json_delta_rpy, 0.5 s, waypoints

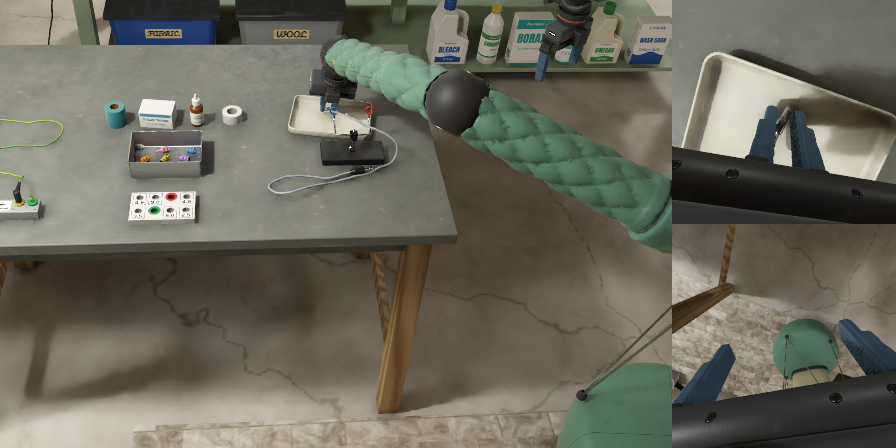R 641 32 221, 0 0 -100, 0 -100 0, 110. L 1022 394 24, 29 -13 -95, -61 -79 -8, 16. Camera -223 1458 1266, 52 -47 -71, -63 -78 6

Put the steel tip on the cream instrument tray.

{"right": {"position": {"x": -1.0, "y": -0.3, "z": 0.5}, "rotation": {"roll": 0.1, "pitch": -0.1, "yaw": 0.0}}, "left": {"position": {"x": -2.3, "y": -0.5, "z": 107.4}, "rotation": {"roll": 0.0, "pitch": -0.1, "yaw": 0.0}, "grip": 0.63}}
